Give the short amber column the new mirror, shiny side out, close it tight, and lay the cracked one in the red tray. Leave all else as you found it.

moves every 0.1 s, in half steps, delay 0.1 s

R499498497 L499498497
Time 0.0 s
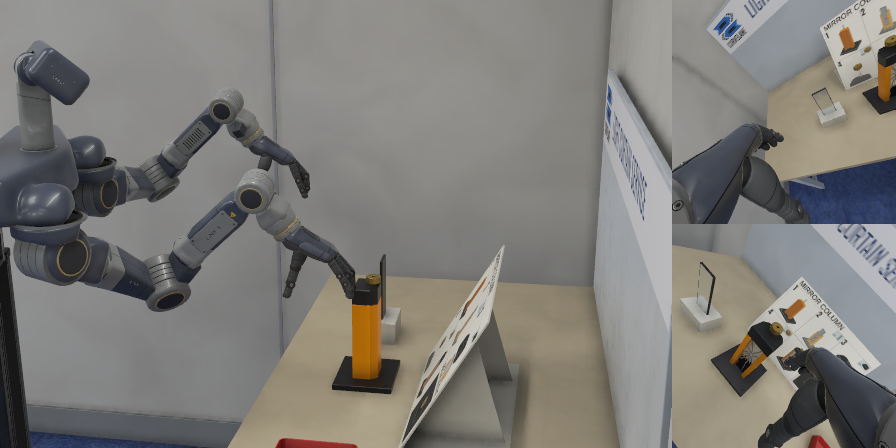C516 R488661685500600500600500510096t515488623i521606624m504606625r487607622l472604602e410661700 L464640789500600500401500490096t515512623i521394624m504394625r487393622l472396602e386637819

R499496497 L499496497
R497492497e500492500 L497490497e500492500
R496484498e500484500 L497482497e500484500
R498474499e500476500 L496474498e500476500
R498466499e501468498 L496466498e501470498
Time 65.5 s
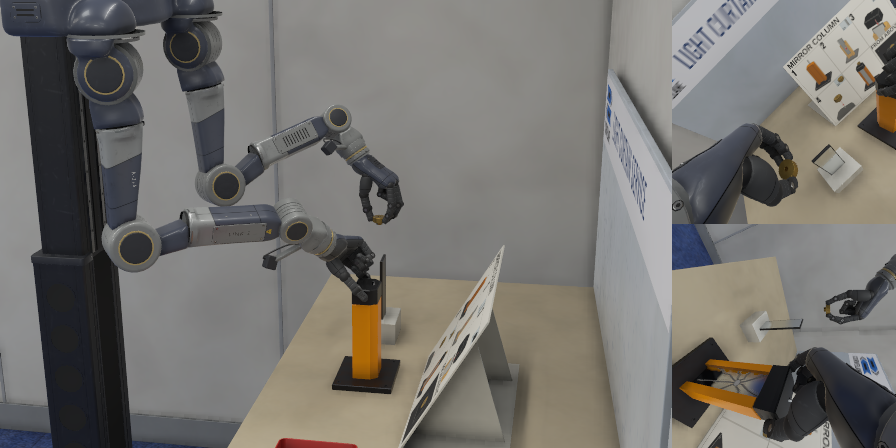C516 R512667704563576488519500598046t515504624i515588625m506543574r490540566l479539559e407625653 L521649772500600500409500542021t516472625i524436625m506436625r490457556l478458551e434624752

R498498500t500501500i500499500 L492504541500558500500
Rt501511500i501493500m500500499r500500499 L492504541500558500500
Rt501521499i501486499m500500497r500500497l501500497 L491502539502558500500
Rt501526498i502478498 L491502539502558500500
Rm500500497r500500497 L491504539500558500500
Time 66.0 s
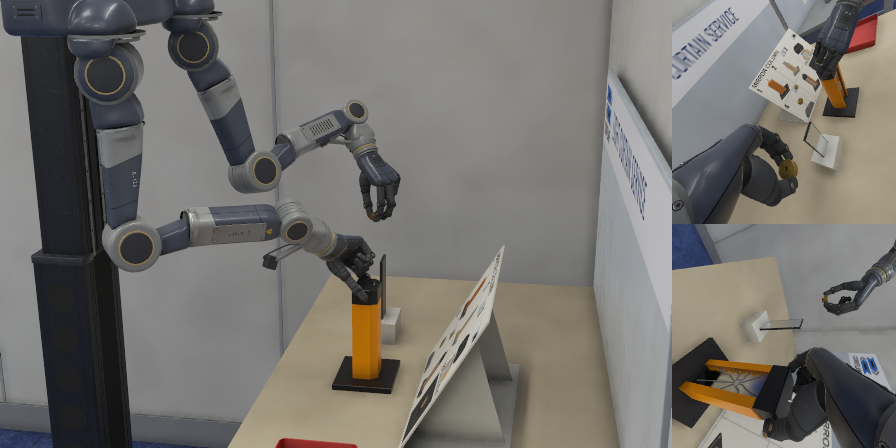C516 R512667704563576488519500598044t516505624i515585625m506544572r490540564l479539558e407625653 L520650784500600500445500583021t516472625i524436625m506436625r490457556l478458551e452619758

R498494500t501525498i502477498m500500497r500500497l501500497 L492504541500558500500
R498472500m500500497 L492502541500558500500
R498446499m500500497r500500497 L493502537502554500500e529470557
R497432495m500500497r500501497l500500498 L493502531501544498500e507480560
R492434485 L493500522500532500500e496486557
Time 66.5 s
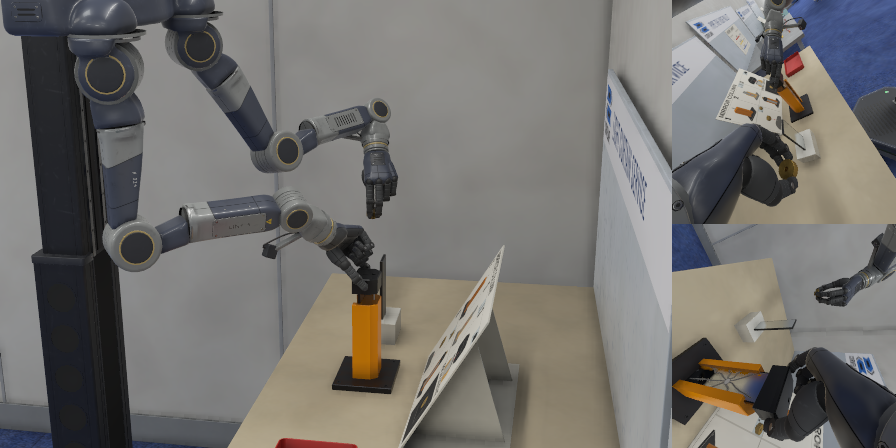C516 R512659704563576488519500598043t516506624i516585626m506544568r490540560l479539554e407625653 L518652795500600500495500600021t516472625i524436625m506436625r490457556l478458551e464611772

R481460455i501477497m500500497r500501497l500501498 L494500510500516500500e496492534
R468492423 L496498501t501479493i497512496
R464518406
R464536408m500501498r499501499l500501499
R467556420
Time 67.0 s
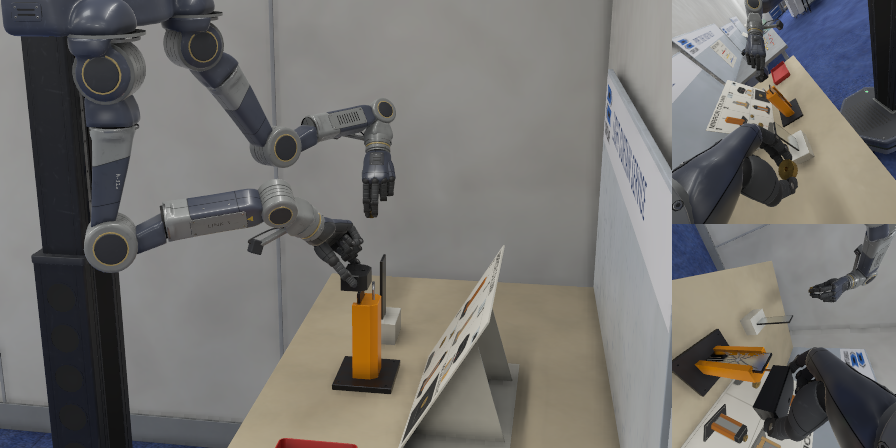C516 R505655688564576488519500598043t516506624i515585625m506544564r490541557l479540552e398625653 L518652797500600500505500600022t515472624i523436625m506436625r490457556l478458551e463610780

R473574433
R478586446r500502499l500501499
R482594455
R484598461
R485598465
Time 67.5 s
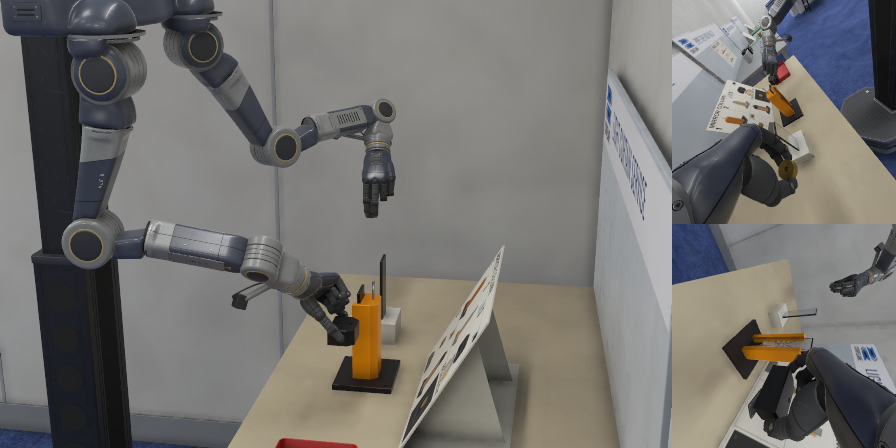C516 R500678672563576488519500598044t516506624i515585625m506545563r490543556l478542551e390624656 L518652797500600500505500600022t515472624i523436625m506436625r490457556l478458551e463609780

R486594468
R487586472
R489566480
R493548487
R496538491
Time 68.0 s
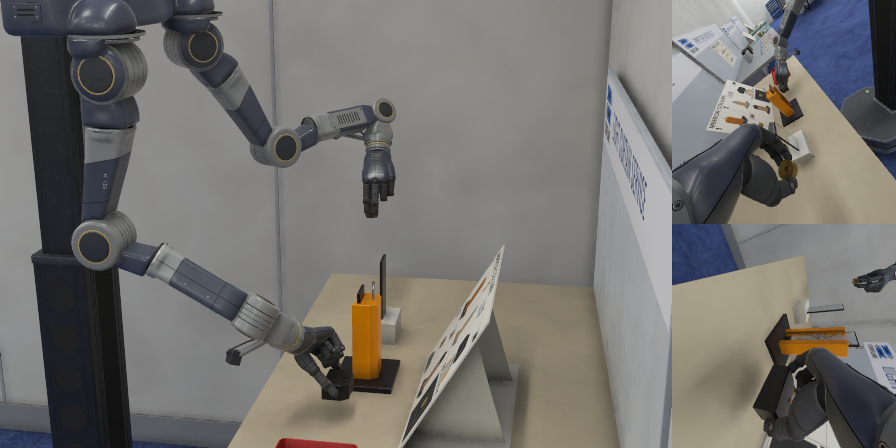C516 R497700665563576488519500598044t516506624i515585625m506545563r490543556l478542550e394625656 L518652797500600500505500600022t515472624i523436625m506436625r490457556l478458551e463610780

R496534493
R495532495
R497530497 Lt500479493
R498518499
hold
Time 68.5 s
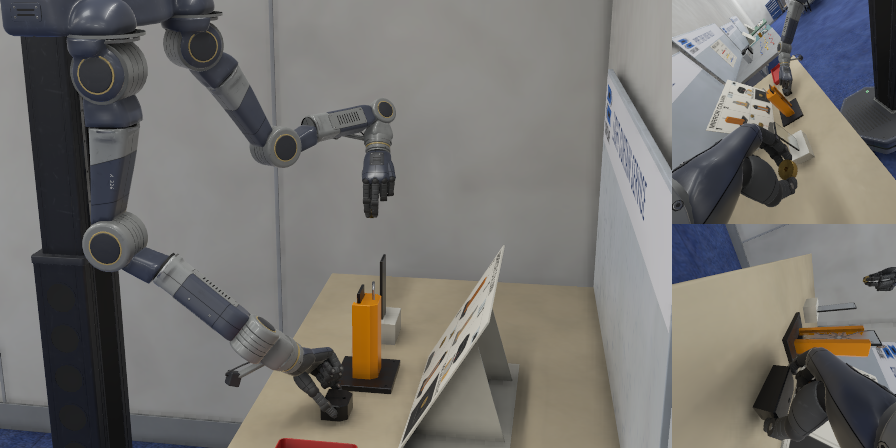C516 R496709664563576488519500598044t516506624i515585625m506545563r490543556l478542550e399625655 L518652797500600500505500600022t514472624i523436625m506436625r490457556l478458551e463610780

R496498501500500502500
hold
R498498499500500500500
Rt500519499i502482499
R500500498t500506500i501494500
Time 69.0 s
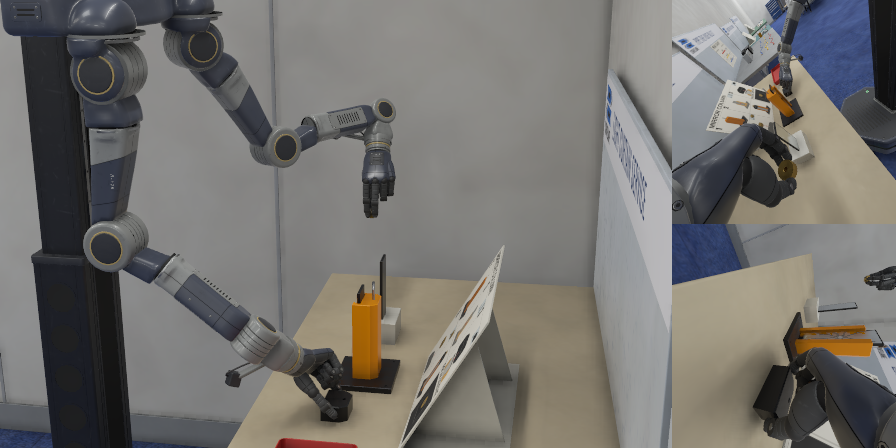C516 R496709664563577488519500598044t516506624i515585625m506545563r490543556l478542550e400625655 L518652797500600500505500600022t513473624i523436625m506436625r490457556l478458551e463610780

R500500498500500502500t500499500i500501500
Rt500498500i499502500
R496494499t500497500i499503500
R488474501t500496500i500504500
R481450505t500495500i501506500m500499505r500498504l500499503
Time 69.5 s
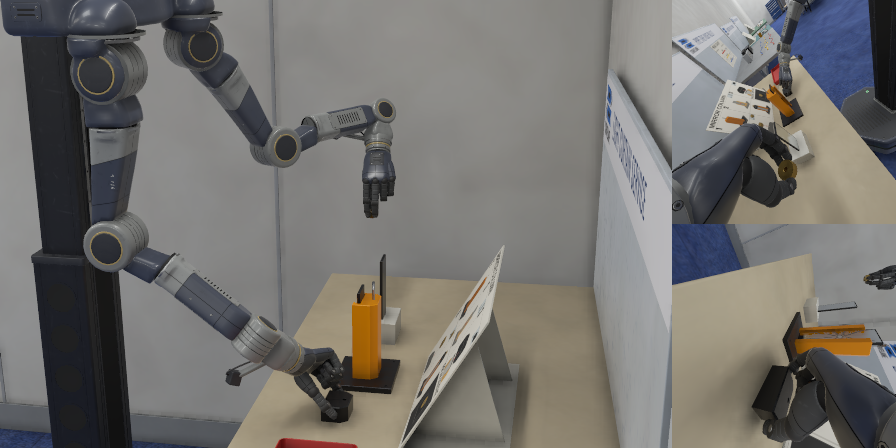C516 R496709664562577488519500598048t515503624i514588625m506545563r490543556l478542550e400625655 L518652797500600500505500600022t513473624i523436625m506436625r490457556l478458551e463610780

R479432507t500497500m500498507r500499503
R480424511m500498508r500498507l501498506
R487416516m500500506r500499504l501499503 Lt503479493i499511496
R493408522m500501504r500500504
R499402529m500501503r500500502l500500502
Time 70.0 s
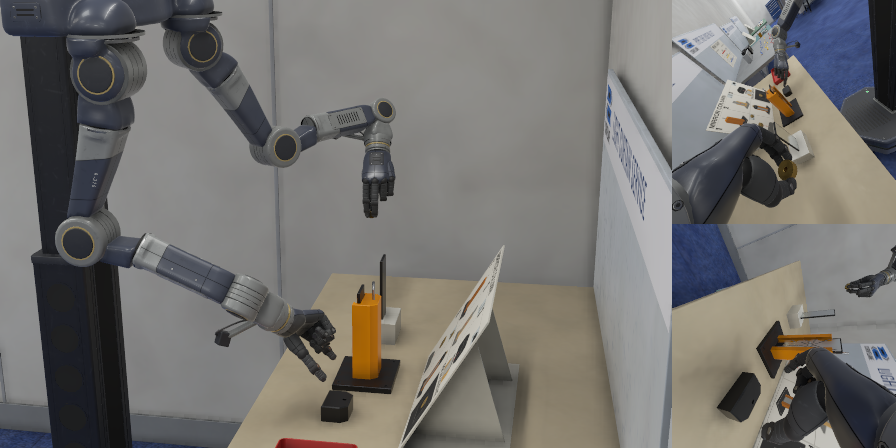C516 R492686668562577488519500598054t515499624i515594626m506543572r490541562l479540556e385623657 L518652797500600500505500600021t514473624i523437625m506436625r490457556l478458551e463610780

R501404535r500500502
R506412548r500500502
R511422561r500500502l500500502
R517440574r500499501
R520456586r500499501
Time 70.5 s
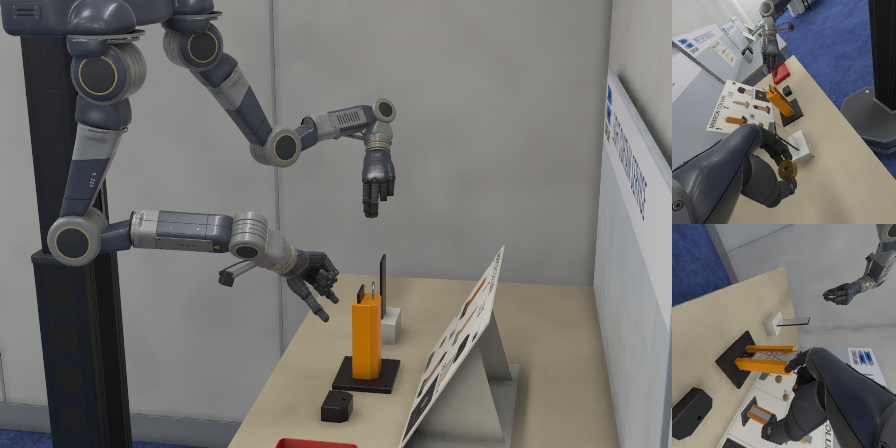C516 R494665681562577488519501598054t515499624i515594626m506543574r490541565l478539558e383622656 L518652797500600500505500600021t514473624i523437625m506436625r490457556l478458551e463609780

R523474593501500498500
R525486593
R520494578
R514496556
R505498530
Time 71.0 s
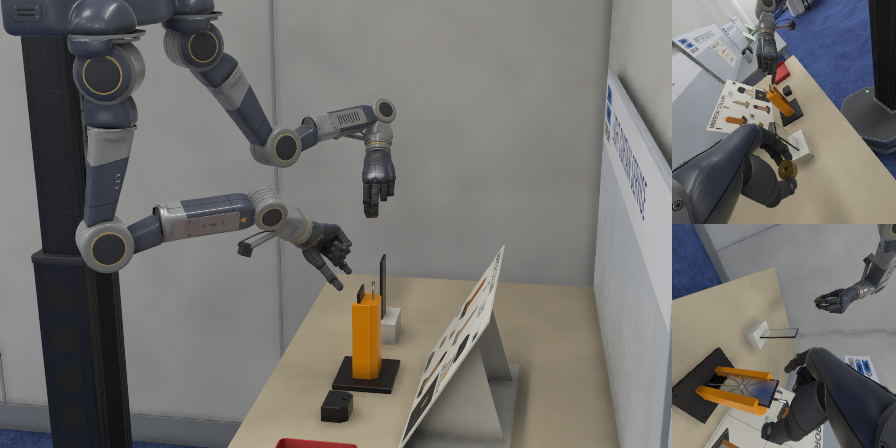C516 R501660705563577488519500598054t515499624i515594625m506543574r490540566l478540559e397625652 L518652797500600500505500600021t514473624i523437625m506436625r490457556l478458551e463610780

hold
hold
hold
hold
hold
hold
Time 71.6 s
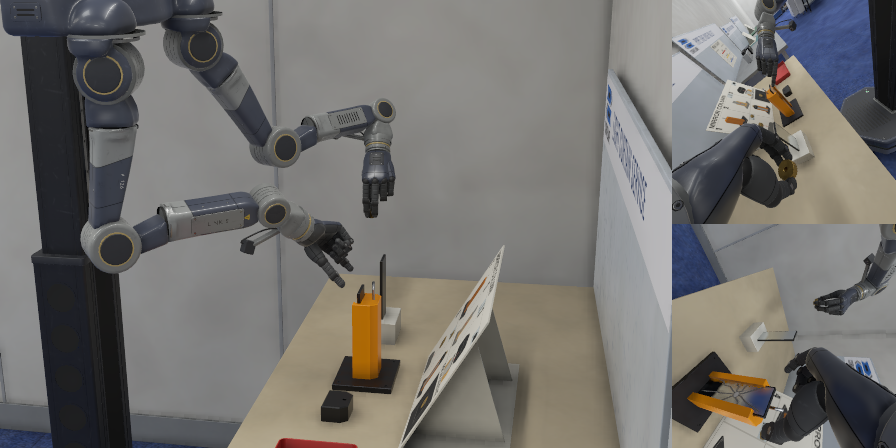C516 R501660707563577488519500598054t515499624i515594625m506543574r490540566l478540559e398625652 L518652797500600500505500600021t514473624i523437625m506436625r490457556l478458551e463610780

R498498499
hold
R497498497
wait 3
R507510496t500506500i500495500
R517522494
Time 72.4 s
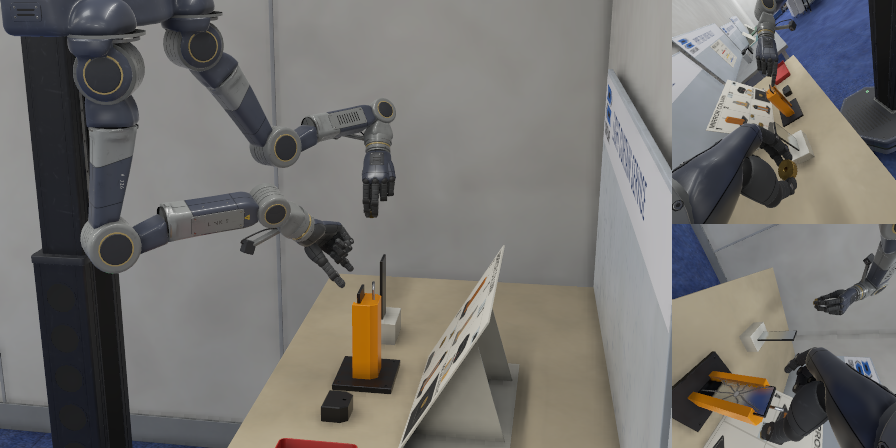C516 R501660706563577488519500598054t515499624i515594625m506543574r490540566l478540559e398625652 L518652797500600500505500600021t514473624i523437625m506436625r490457556l478458551e463610780

R521526493
R521526493t500505500i500495500
R519526493500500498500t500505500i500495500 Lt504479493m501510496
R515522494t500505500
R507512496t500504500i500495500
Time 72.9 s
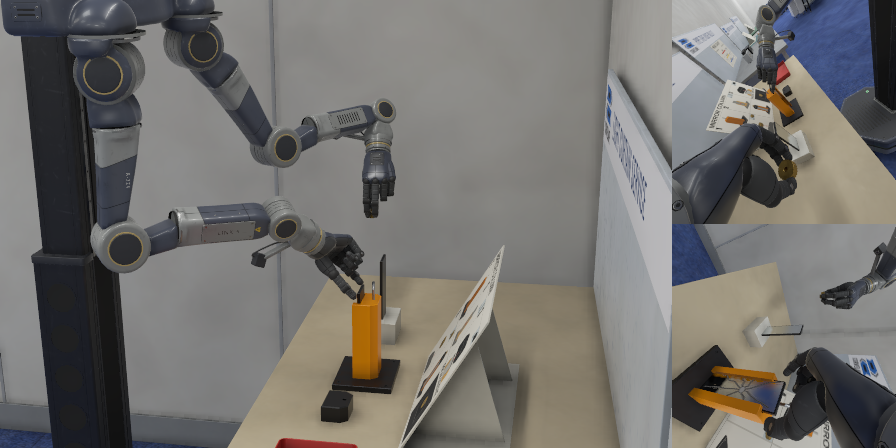C516 R507667705563577488519500598041t516508624i515585625m506543574r490540566l478540559e403625652 L518652797500600500505500600022t515473624i523436625m506436625r490457556l478458551e463610780

R501502498t500504500i500495500
Rt500504500i500495500 Lt501478494m499509497
Ri500495500
Rt500504500i500495500
Ri500495500
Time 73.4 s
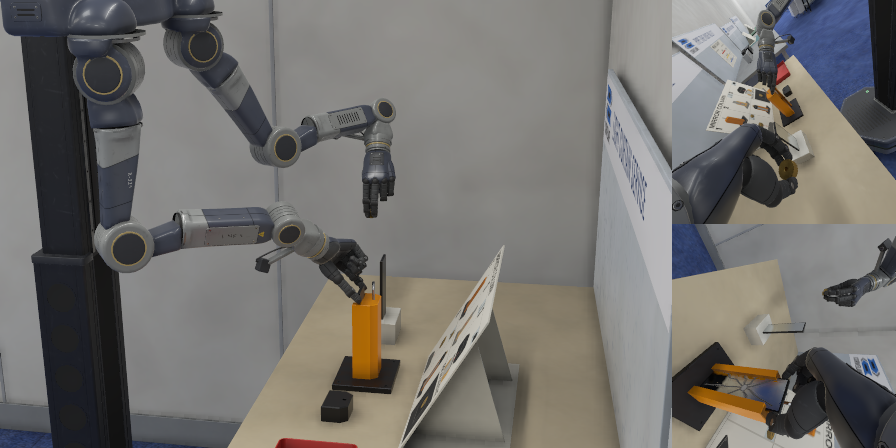C516 R508668705563576488519500598033t515513624i515579626m506543574r490540566l478540559e404625652 L518652797500600500505500600022t515473624i524436625m506436625r490457556l478458551e463610780

Rt500504500
Rt500512499i501488498m500500497r500500498l501500498
Rt501520497i502481496r500500497
Rt501522496i502479495m500500497l501501497
Rt501524495i502478495m500500497r500500497
Rm500500497r500500497l500500498
Rm500500497l500500498
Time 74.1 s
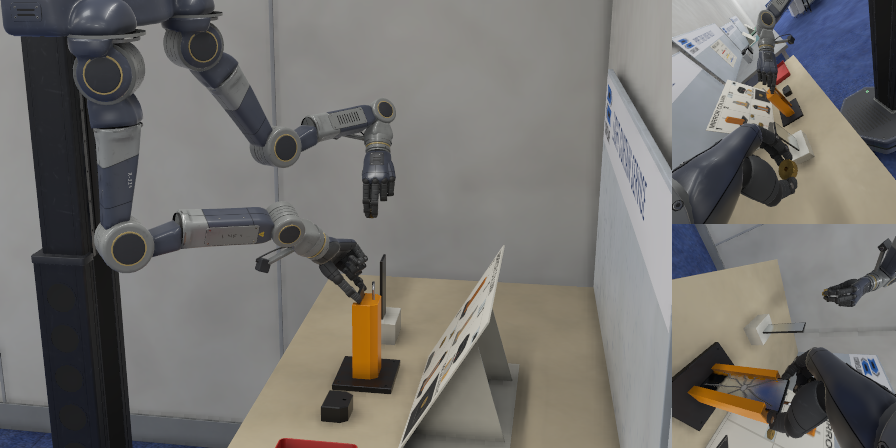C516 R508668705563576488519500598030t515515624i515576625m506544570r490540563l479540556e404625652 L518652797500600500505500600022t515472625i524436625m506436625r490457556l478458551e463610780

Rm500500497r500500497l500500498
hold
Rm500500497r500501497l500501498
R498494500
R498472500m500500497r500501498l500501498
R498444499
